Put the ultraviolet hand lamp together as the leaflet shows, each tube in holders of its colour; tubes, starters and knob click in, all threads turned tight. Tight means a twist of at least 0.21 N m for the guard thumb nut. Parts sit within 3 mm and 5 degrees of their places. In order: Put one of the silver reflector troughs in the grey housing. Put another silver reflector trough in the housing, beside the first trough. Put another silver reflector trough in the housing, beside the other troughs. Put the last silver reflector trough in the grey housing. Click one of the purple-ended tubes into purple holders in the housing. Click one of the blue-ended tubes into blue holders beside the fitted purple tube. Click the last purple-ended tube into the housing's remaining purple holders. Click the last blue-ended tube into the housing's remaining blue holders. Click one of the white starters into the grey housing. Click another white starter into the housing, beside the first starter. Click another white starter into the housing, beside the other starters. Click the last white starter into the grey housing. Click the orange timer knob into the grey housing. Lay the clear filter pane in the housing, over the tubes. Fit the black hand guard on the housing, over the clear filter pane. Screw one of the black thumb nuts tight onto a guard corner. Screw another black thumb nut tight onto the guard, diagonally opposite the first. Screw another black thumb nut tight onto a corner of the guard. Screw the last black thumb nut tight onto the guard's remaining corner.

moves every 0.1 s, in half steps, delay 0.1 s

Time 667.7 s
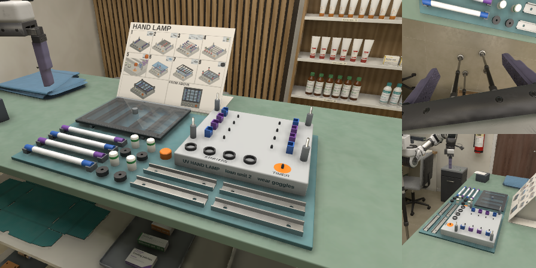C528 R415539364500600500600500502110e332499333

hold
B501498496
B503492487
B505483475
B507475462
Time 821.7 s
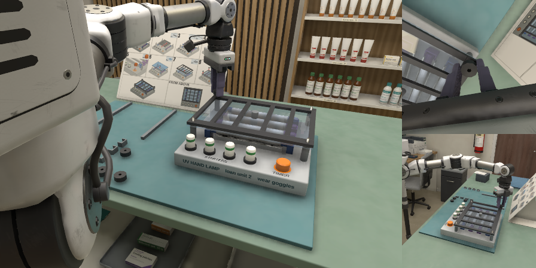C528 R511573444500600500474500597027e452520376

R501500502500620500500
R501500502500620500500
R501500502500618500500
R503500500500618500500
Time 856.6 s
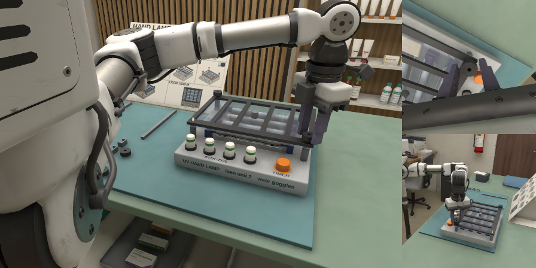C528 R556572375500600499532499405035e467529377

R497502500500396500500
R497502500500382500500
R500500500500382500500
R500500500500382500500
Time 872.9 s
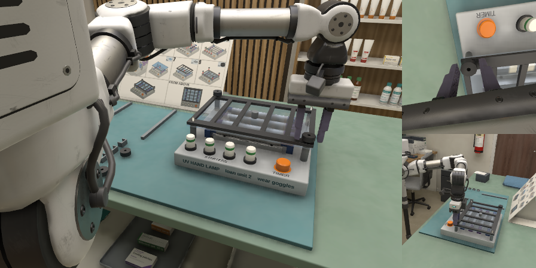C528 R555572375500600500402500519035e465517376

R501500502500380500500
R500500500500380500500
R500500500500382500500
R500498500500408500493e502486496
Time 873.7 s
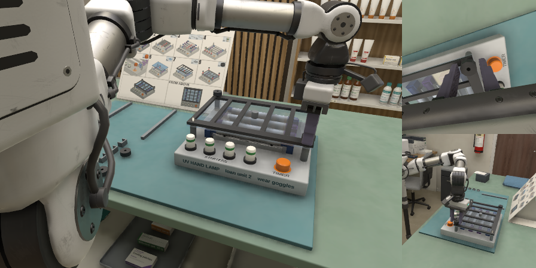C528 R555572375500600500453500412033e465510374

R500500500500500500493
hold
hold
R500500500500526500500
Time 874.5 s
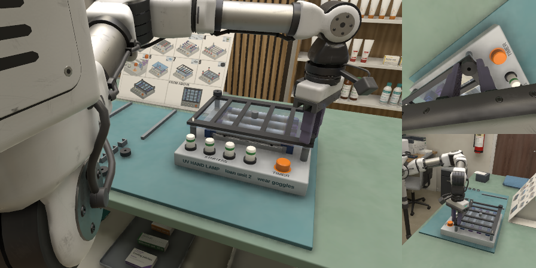C528 R556572375500600500421500438027e465512374

R499500498500620500500
R499498498500620500500
R497498500500620500500e500526506
R497498500501618502500
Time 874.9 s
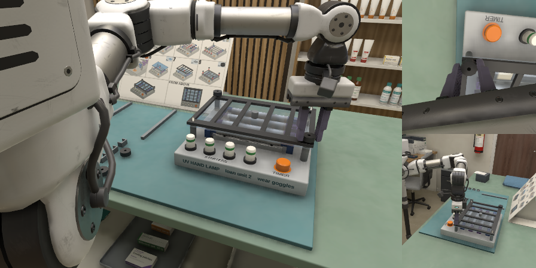C528 R555572375501600500402501518027e465516375

R497498500501618502500
R497498500501618502500
R497498500500620503500
R497498500501620502500
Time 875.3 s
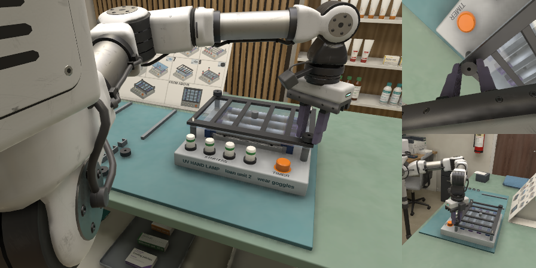C528 R555572375501600500448500585027e465521376

R498498501501618502500
R498498501501618502500e503522503
R498498501501618502500
R498498501500618500500
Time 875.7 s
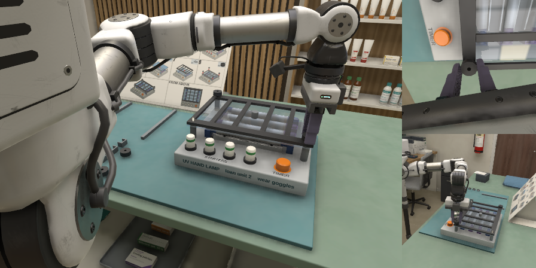C528 R555572375501600500530500596027e465524377

R498498501500618500500
R498498501501620502500
R498498501501620502500
R500498500501618502500
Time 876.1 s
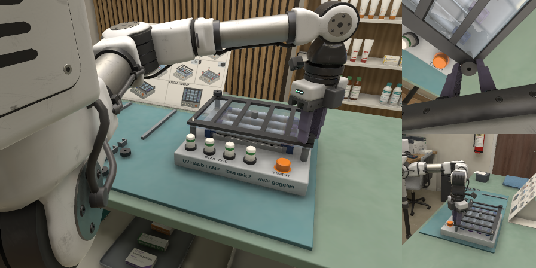C528 R555573375501600500591500541027e465527377

R500498500501618502500
R500498500501618502500
R500498500500618500500e506512500
R500498500500620500500
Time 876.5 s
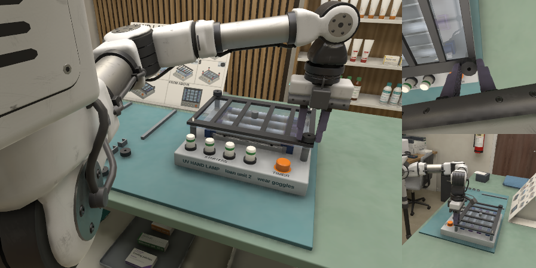C528 R556573375501600500591499459027e466528377

R500498500501620502500
R500498500501594502500
R500498500500548500500
R500498500500514500500
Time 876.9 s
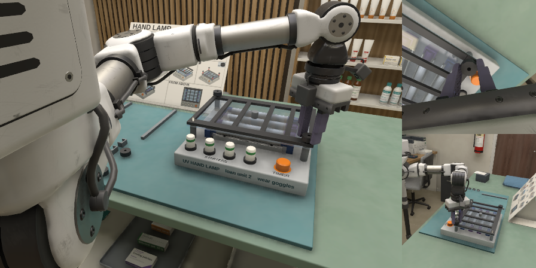C528 R556573375500600500535500406027e466530377

hold
hold
R500498500500500500510
R500498500500500500508
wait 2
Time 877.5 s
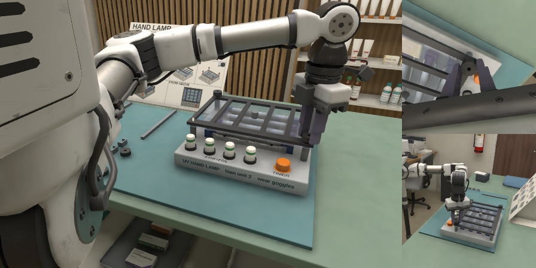C528 R556572375500600500529500404033e466530377

hold
hold
R500500500500476500500
R500500500500436500500e496472498
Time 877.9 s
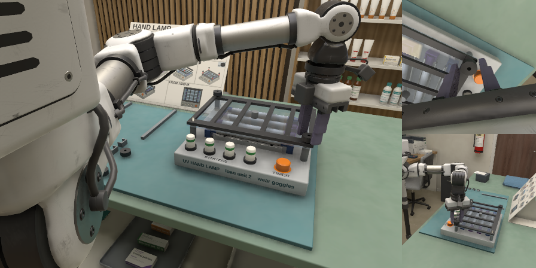C528 R556572375500600500530500405035e466530377

R500500500500404500500
R498500501500392500500e495470497
R498502501500390500500
R500500503500390500500
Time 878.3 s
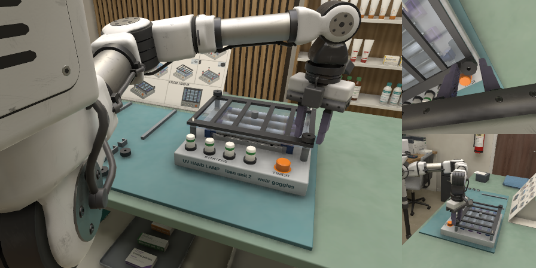C528 R555572375500600500583500444035e466525377

R500498500499390498500
R499500498499390498500
R497500500500390500500
R500500500500390500500
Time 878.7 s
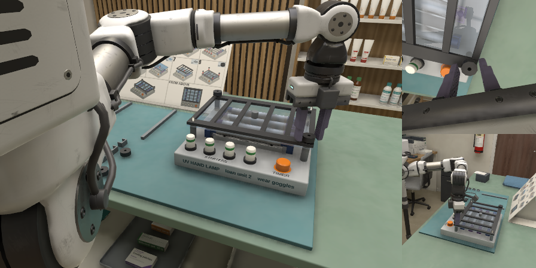C528 R555572375500600500598500519035e465521376

R500500500500390500500
R500500500500390500500
R499500498500390500500
R499500498500390500500
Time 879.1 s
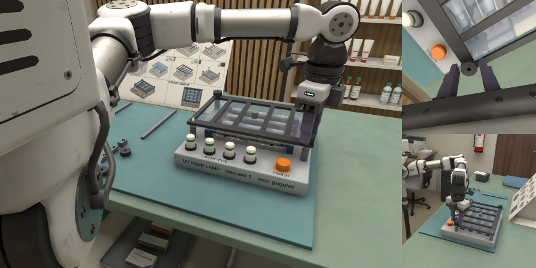C528 R555572375500600500547500588035e465517376

R499500498500390500500
R500500500500390497500e497498500
R500498500502390499500
R500500500500390500500
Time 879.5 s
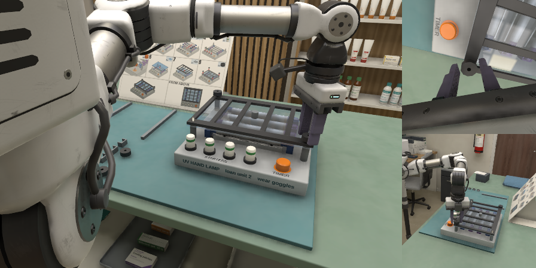C528 R555572375500600500471500596035e464515375

R502498499500390500500
R500500497499390498500e500488497
R502500499500390500500
R500500500500390500500
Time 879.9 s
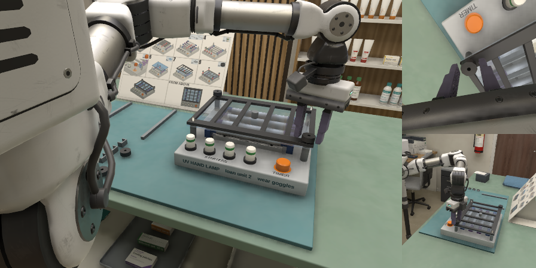C528 R555572375500600500417500556035e464512374

R502500499500390500500
R500500500500390500500
R500500500500414500493
R500500500500454500500
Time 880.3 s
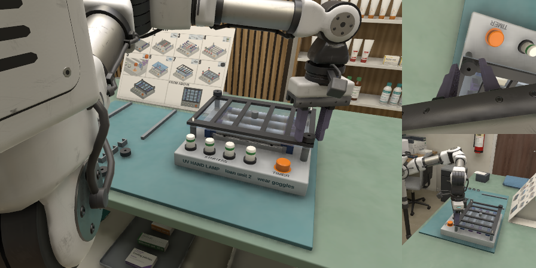C528 R555572375500600500402500482035e465507373

hold
R500500500500500500493
R500500500500502500493
hold
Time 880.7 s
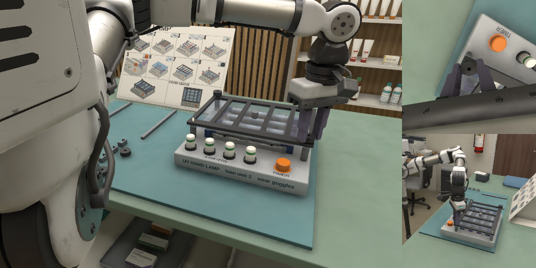C528 R556572375500600500404500471027e465506372

R499500498500526500493
R497500500500570500504
R497500500500604500500
R497500500500616500500
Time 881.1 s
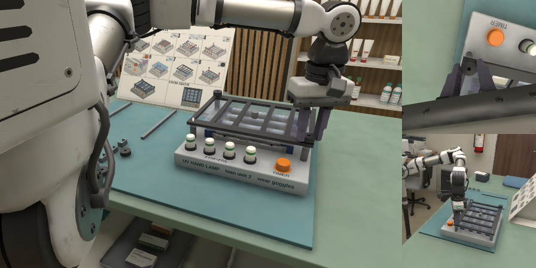C528 R555572375500600500400500501027e465507373

R497500500500618500500
R498500501500618500500
R498500501500618500500
R498500501501618502500
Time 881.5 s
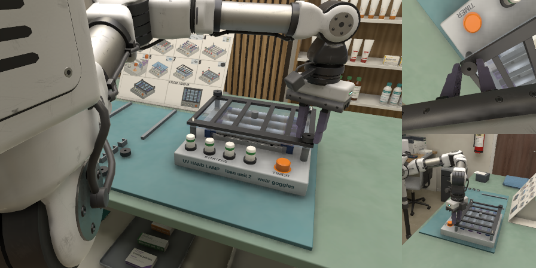C528 R555572375500600500434501575027e464512374

R498500501501618502500
R498500501500618500500
R498500501500616500500
R498500501501616502500
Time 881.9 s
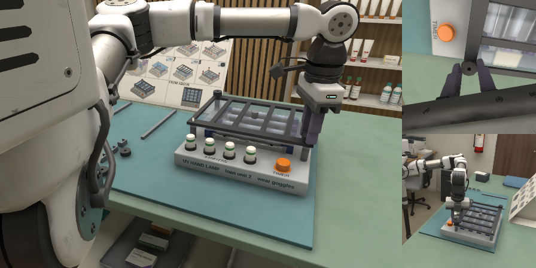C528 R555572375501600500512500599027e464517376

R498500501501618502500
R500500500500618500500
R500500500500618500500
R500500500500618500500
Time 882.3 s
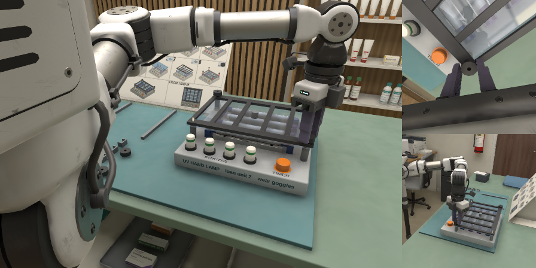C528 R555572375500600500581500558027e465520376

R500500500500618500500e503522503
R500500500500618500500
R500500500501618502500
R500500500501618502500
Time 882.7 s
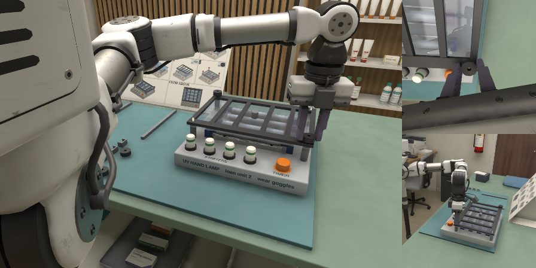C528 R556572375500600499598500479026e465524377

R500500500500592500504
R500500500500550500500
R499500498
R499500498500504500504
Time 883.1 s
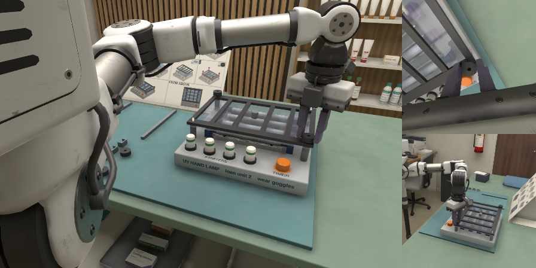C528 R556572375500600500574500433026e466526377

hold
hold
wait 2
R499500498500500500513
hold
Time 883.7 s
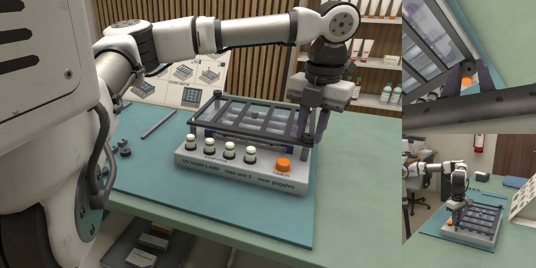C528 R556572375500600500574500433033e466526377

hold
hold
R500488500
R498466501
R487454503500494500500
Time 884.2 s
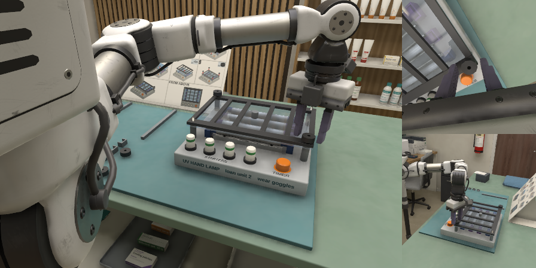C528 R555571375500600500574500433039e466525377

R466454506500482500500
R441468512500468500500e440456492
R418488516500458500500e416460489
R407506518500452500500e406480487
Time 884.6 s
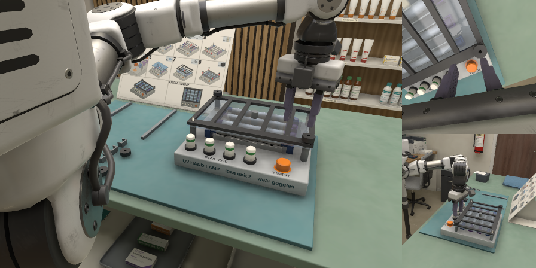C528 R547563377500600500584500445039e459519376

R404514518498450501500
R404512518498450501500
R404510518500450500500
R404510518500450500500
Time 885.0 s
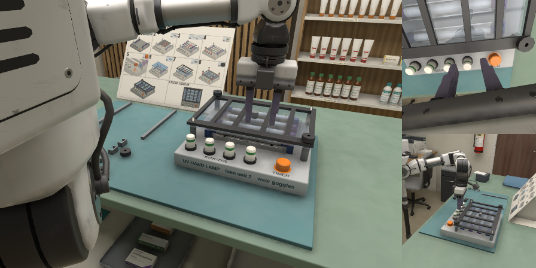C528 R525565381500600500598500482039e435517371

R402510519500450500500
R402510519498450501500
R404512518498450501500
R404512518500450500503
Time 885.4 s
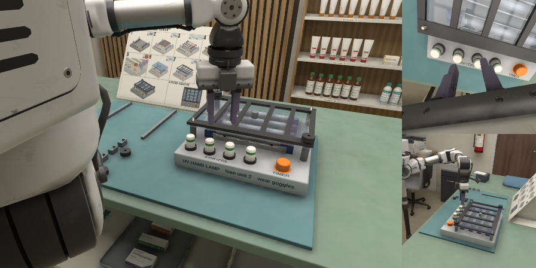C528 R507567384500600500599500514039e421517365

R404512518500450500500
R404510518500450500500
R404510518498450501500
R402510519498450501500
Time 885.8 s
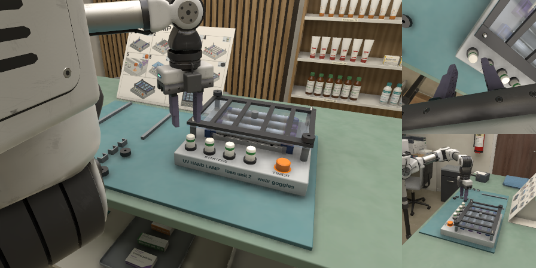C528 R487570388501600500588499548042e405518355

R402510519500450500500
R404510518500450500500
R404512518500450500500
R408518517500452500500
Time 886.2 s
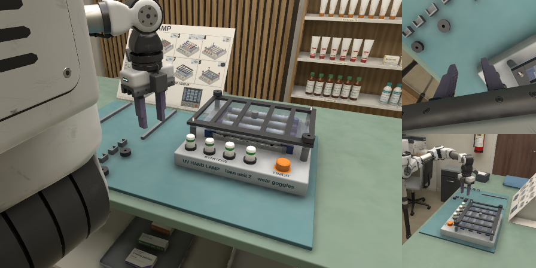C528 R467572392501600500565500576042e393519343

R414528517500456500500
R434540513498466501500
R458556507498480501500
R481560503501490502500
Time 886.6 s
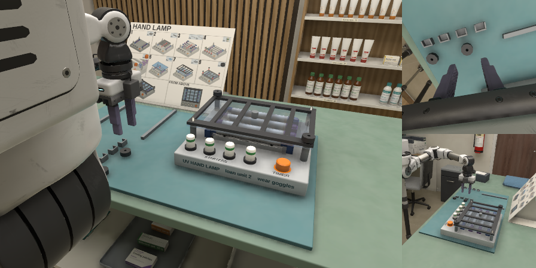C528 R452578395501600499541500591042e386521333

R494556502
R500538500
R502518499
hold
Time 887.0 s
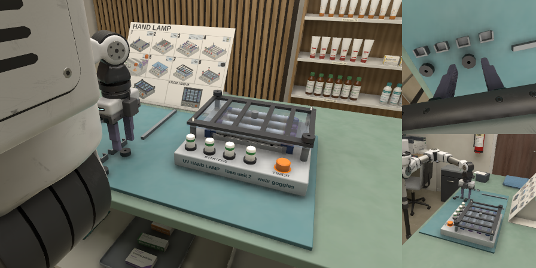C528 R450588395500600500539500592042e385526332

hold
R500512500
R500524500
R500532500499502498500
R500528500
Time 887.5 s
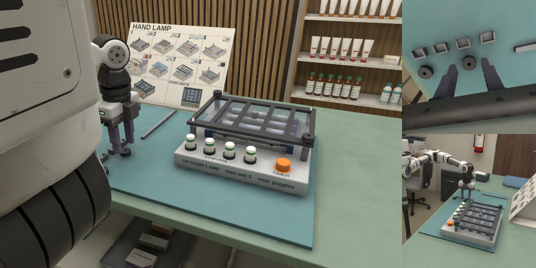C528 R450591395500600500539500592042e384527332

R500518500500500500500
hold
hold
R500500500500500500493
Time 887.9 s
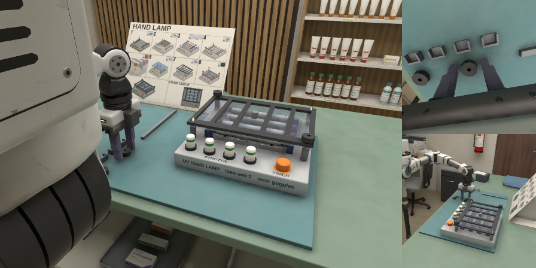C528 R450595395501600500539500592042e384530333

hold
hold
R500498500500500500493
hold
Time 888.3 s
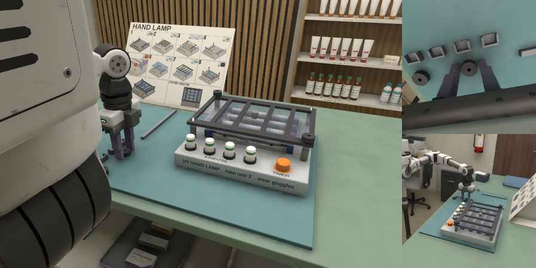C528 R450595395501600500539500592029e384529333

R500500500500500500493
hold
hold
hold
R500500500500500500493
R500500500500500500504
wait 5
R501480502
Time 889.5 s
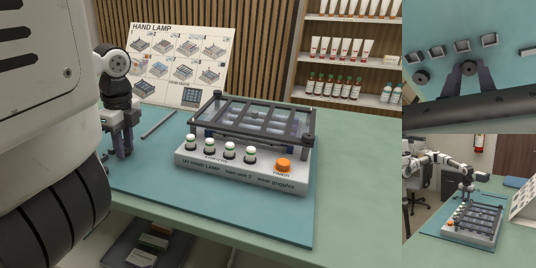C528 R450595395501600500539500592027e384529333

R503458500500494500500
R511448501500474500500
R521452503500454500500
R531464505500432500500
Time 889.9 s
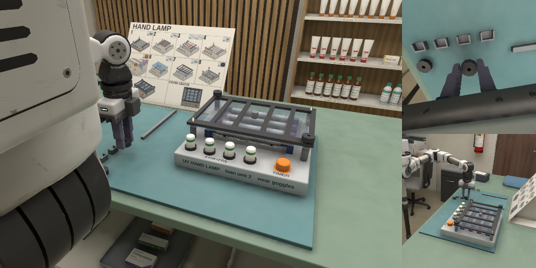C528 R452587395501600500528500596027e385526333

R537472505500416500500
R539476505500408500500
R541476507500408500500
R542476506500408500500
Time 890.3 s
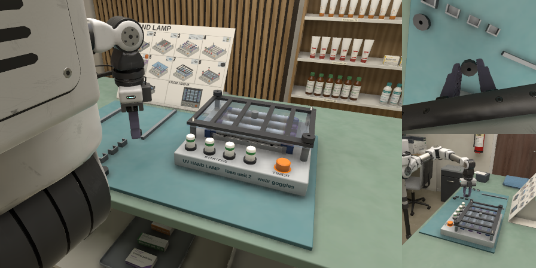C528 R459581396500600500469500595027e389520338

R542476506500406500500
R541478504500406500500
R539478505500406500500
R539476505502406499500
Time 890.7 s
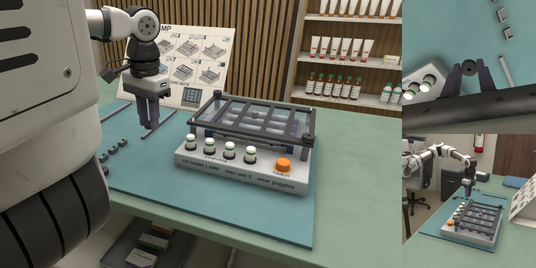C528 R468576397500600499417500556027e395513343

R539476505502406499500
R541476504500408500500e530480522
R542478506499408498500e527502527
R541478507500406500500e527496524
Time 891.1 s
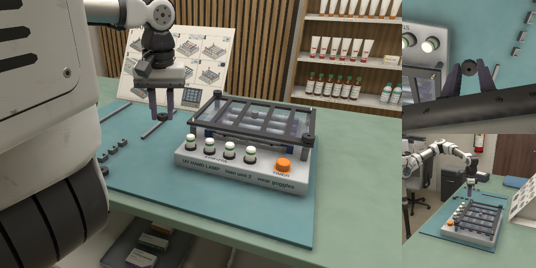C528 R476571398500600500400500493027e401506346

R539478505500406500500e525504526
R541476504500406500500e528496523
R541478504500406500500e528504526
R542476506500408500500e530500525
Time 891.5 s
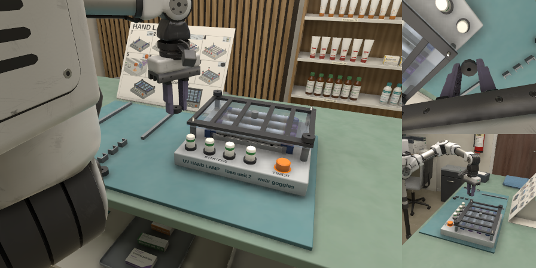C528 R484566399500600500426500433027e406506352

R539478505500410500500e533486519
R534492505500420500500e529478512
R527508503500436500500
R517526501500460500500
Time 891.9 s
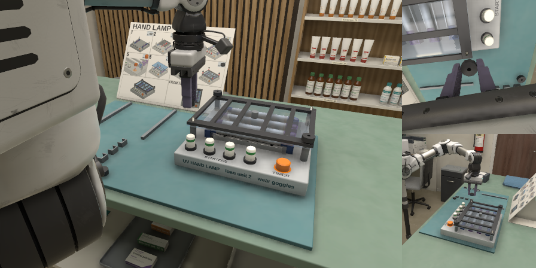C528 R492563400500600500477500403027e413504356

R508534501500480500500
R503526500
hold
hold
